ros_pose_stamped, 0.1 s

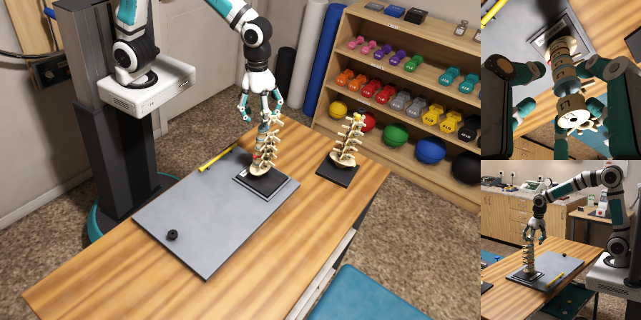R 551 35 283, 18 -2 -98, 98 -11 18, 67, tips 0 -42 147, 39 -13 146, 24 34 147, -24 34 147, -39 -13 146. Base. Camera 943 -790 921, -35 65 -68, 84 54 8
pose: {position: {x: 0.5515, y: 0.0350, z: 0.2834}, orientation: {x: 0.742, y: 0.664, z: 0.061, w: 0.069}}
gripper: {position: 0.0670}
thumb: {thumb_x: 0.0000, thumb_y: -0.0415, thumb_z: 0.1466}
index: {index_x: 0.0391, index_y: -0.0128, index_z: 0.1463}
middle: {middle_x: 0.0239, middle_y: 0.0336, middle_z: 0.1466}
ring: {ring_x: -0.0242, ring_y: 0.0341, ring_z: 0.1471}
little: {little_x: -0.0394, little_y: -0.0130, little_z: 0.1460}
base: {forward: 0.0000, left: 0.0000, turn_left: 0.000}

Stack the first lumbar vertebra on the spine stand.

pose: {position: {x: 0.5508, y: 0.0351, z: 0.2825}, orientation: {x: 0.742, y: 0.664, z: 0.062, w: 0.069}}
gripper: {position: 0.0519}
thumb: {thumb_x: 0.0000, thumb_y: -0.0413, thumb_z: 0.1461}
index: {index_x: 0.0395, index_y: -0.0129, index_z: 0.1464}
middle: {middle_x: 0.0209, middle_y: 0.0316, middle_z: 0.1457}
ring: {ring_x: -0.0207, ring_y: 0.0321, ring_z: 0.1460}
little: {little_x: -0.0397, little_y: -0.0132, little_z: 0.1461}
base: {forward: 0.0000, left: 0.0001, turn_left: 0.000}
